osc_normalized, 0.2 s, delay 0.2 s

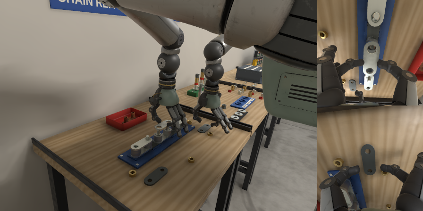R 365 -207 25, 0 1 -100, -100 0 0, 44, tips 0 -32 129, 23 103 129, 0 30 131, -23 103 129. L 443 5 72, 0 0 -100, 100 0 0, 27, tips 0 24 130, 23 -82 143, 0 -20 131, -23 -83 143. Base. Camera 54 580 415, 55 -75 -36, -79 -61 6

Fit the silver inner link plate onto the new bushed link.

[0.000, 0.000, 0.000, 0.000, 0.000, 0.000, 0.30, 0.000, 0.000, 0.000, 0.000, 0.000, 0.000, 0.000, 0.000, 0.000, 0.000, 0.000, 0.000, 0.003, -0.001, -0.024, 0.001, -0.017, 0.000, 0.80, 0.000, 0.000, 0.000, 0.000, 0.009, 0.004, 0.000, 0.000, 0.000, 0.000, 0.006, 0.000, 0.000, 0.000, 0.000]
